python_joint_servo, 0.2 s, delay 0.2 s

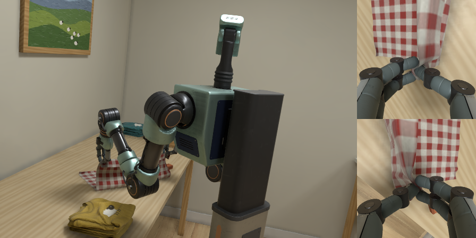R joints 13 -6 121 5 -112 2, 507 -175 138, 36 18 -91, 93 -3 36, 0, tips 0 -6 142, 12 6 145, -12 6 144. L joints 16 -7 117 3 -112 -3, 523 177 139, 35 -16 -92, -93 7 -36, 0, tips 0 6 143, 12 -5 144, -12 -7 144. Torso joints 711. Base. Camera -729 905 646, 72 -66 -19, -65 -75 12
right.servo_j([0.228, -0.106, 2.108, 0.086, -1.956, 0.042])
right.gripper.move(0.000)
right.move_thumb(0.000, -0.006, 0.142)
right.move_index(0.012, 0.006, 0.145)
right.move_middle(-0.012, 0.006, 0.144)
left.servo_j([0.285, -0.115, 2.039, 0.048, -1.963, -0.059])
left.gripper.move(0.000)
left.move_thumb(0.000, 0.006, 0.143)
left.move_index(0.012, -0.005, 0.144)
left.move_middle(-0.012, -0.007, 0.144)
torso.move(0.711)
base.move(0.000, 0.000, 0.000)

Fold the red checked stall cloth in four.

right.servo_j([0.319, -0.141, 1.952, -0.024, -1.983, 0.062])
right.move_thumb(0.000, 0.012, 0.132)
right.move_index(0.012, -0.009, 0.137)
right.move_middle(-0.012, -0.009, 0.137)
left.servo_j([0.371, -0.149, 1.878, -0.041, -1.971, -0.026])
left.move_thumb(0.000, -0.012, 0.132)
left.move_index(0.012, 0.008, 0.137)
left.move_middle(-0.012, 0.008, 0.137)
